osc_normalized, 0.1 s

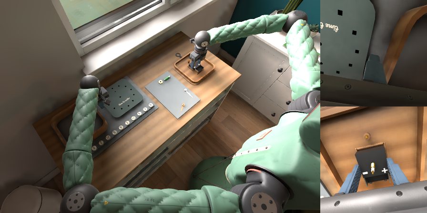R 691 -320 40, 0 1 -100, -8 -100 -1, 55. L 873 310 60, 0 0 -100, 8 100 0, 0. Base. Camera 303 452 968, 32 -36 -88, -73 -69 1

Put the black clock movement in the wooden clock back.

[0.002, 0.003, -0.019, 0.000, 0.000, 0.000, 0.18, 0.000, 0.000, 0.000, 0.000, 0.000, 0.000, 1.00, 0.000, 0.000, 0.000]
